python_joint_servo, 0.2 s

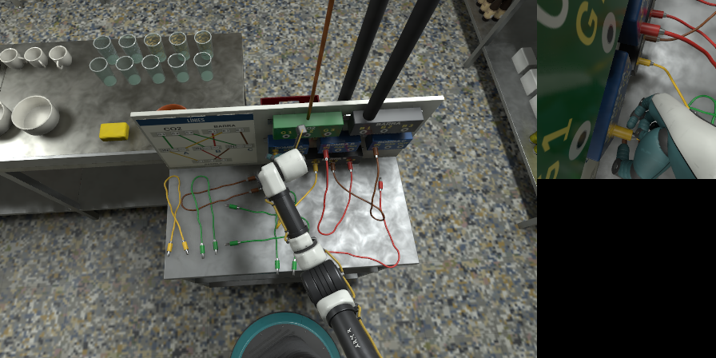R joints 47 12 62 2 -87 135, 666 -367 1024, 74 27 -62, -38 -59 -71, 14, tips 18 27 106, 18 67 108, 6 44 76, -10 40 66, -21 39 60. Torso joints 444. Base. Camera 300 -110 2003, 30 -19 -93, -55 -83 -1
arm.servo_j([0.816, 0.206, 1.090, 0.043, -1.526, 2.350])
arm.gripper.move(0.014)
arm.move_thumb(0.018, 0.027, 0.106)
arm.move_index(0.018, 0.067, 0.108)
arm.move_middle(0.006, 0.044, 0.076)
arm.move_ring(-0.010, 0.040, 0.066)
arm.move_little(-0.021, 0.039, 0.060)
torso.move(0.444)
base.move(0.000, 0.000, 0.000)

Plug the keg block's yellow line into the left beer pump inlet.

arm.servo_j([0.717, 0.252, 1.346, 0.095, -1.684, 2.367])
arm.move_thumb(0.018, 0.026, 0.107)
arm.move_index(0.018, 0.066, 0.108)
arm.move_little(-0.021, 0.039, 0.059)
